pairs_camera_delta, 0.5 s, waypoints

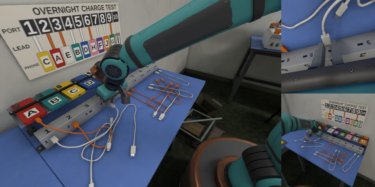R -135 39 546, -29 59 75, -63 48 -62, 15. Camera 403, -2 -80 -59

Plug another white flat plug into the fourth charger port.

position x=-12 y=-1 z=+14 rotation rx=-0.3 ry=-2.6 rz=-1.4 grip=-15
